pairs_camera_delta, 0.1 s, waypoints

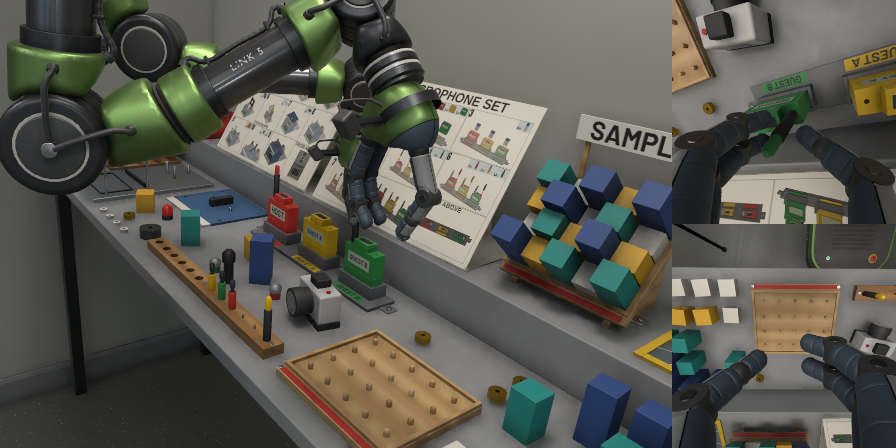R 59 -5 666, -8 93 36, -68 -31 66, 29, tips 0 -23 145, 12 22 146, -12 22 146. L 36 -14 1061, 3 100 7, -25 -6 97, 21, tips 0 19 146, 12 -19 147, -12 -18 147. Base. Camera 501, 8 -93 -36

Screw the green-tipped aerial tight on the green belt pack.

R: position x=+0 y=+0 z=+0 grip=-1 thumb thumb_x=+0 thumb_y=+0 thumb_z=+0 index index_x=+0 index_y=+1 index_z=+0 middle middle_x=+0 middle_y=-1 middle_z=+0 | L: position x=-3 y=+0 z=+0 rotation rx=+3.7 ry=-44.6 rz=-16.6 grip=+1 thumb thumb_x=+0 thumb_y=+0 thumb_z=-1 index index_x=+0 index_y=+1 index_z=+0 middle middle_x=+0 middle_y=+0 middle_z=+0 | base forward=+0 left=+0 turn_left=+0.0
